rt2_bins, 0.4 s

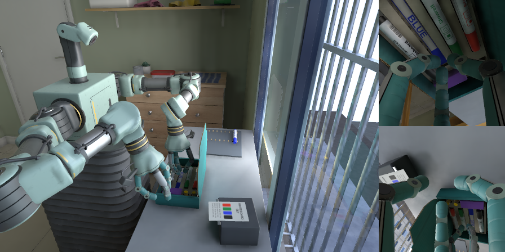R 407 -303 159, 34 0 -94, -66 71 -24, 39, tips 0 -28 146, 24 14 146, -24 14 146. L 413 -72 68, 10 -14 -99, 99 0 10, 10, tips 0 17 146, 9 -5 146, -10 -6 146. Base. Camera 573 -820 626, -14 89 -44, 99 15 -2

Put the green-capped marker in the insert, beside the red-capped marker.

0 128 128 128 128 128 128 184 128 128 128 128 128 128 128 128 128 112 93 128 85 142 122 255 128 126 126 122 131 125 134 132 124 128 128 128
